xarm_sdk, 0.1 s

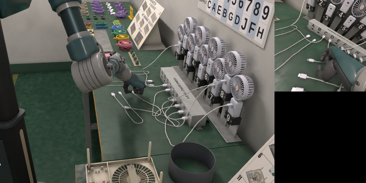R 334 -366 817, 21 12 -97, 51 -86 0, 6, tips 18 32 106, 18 62 108, 6 43 74, -10 40 66, -22 39 59. Base. Camera -738 -602 1470, 85 17 -51, 22 -97 4
arm.set_servo_cartesian([333.8, -366.4, 816.8, -180.0, -13.9, 30.6])
arm.set_gripper_position(55)
arm.move_thumb(17.5, 31.5, 106.2)
arm.move_index(18.1, 62.4, 107.7)
arm.move_middle(6.5, 43.1, 74.1)
arm.move_ring(-9.9, 39.7, 66.5)
arm.move_little(-21.5, 39.0, 59.5)
base.move(0.0, 0.0, 0.0)

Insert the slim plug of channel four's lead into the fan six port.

arm.set_servo_cartesian([335.7, -366.6, 816.5, -179.9, -13.9, 32.6])
arm.set_gripper_position(60)
arm.move_thumb(17.5, 31.5, 107.0)
arm.move_index(17.2, 62.0, 107.7)
arm.move_middle(6.5, 43.2, 73.5)
arm.move_ring(-10.0, 39.8, 65.8)
arm.move_little(-21.1, 39.5, 59.2)
base.move(0.1, 0.0, 0.0)
